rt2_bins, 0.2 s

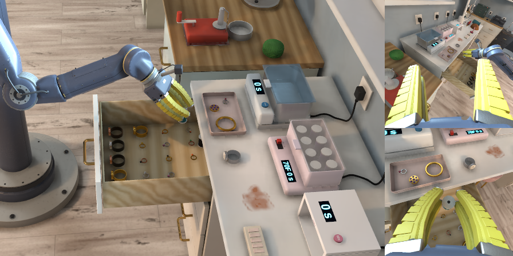R 745 -321 248, 74 -12 -67, -16 -99 0, 27. L 632 102 492, 59 -71 -38, -63 -70 34, 110. Camera 775 -1660 1478, 0 72 -70, 99 8 8

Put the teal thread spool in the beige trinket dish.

0 157 149 128 129 128 132 202 128 128 128 128 128 128 0
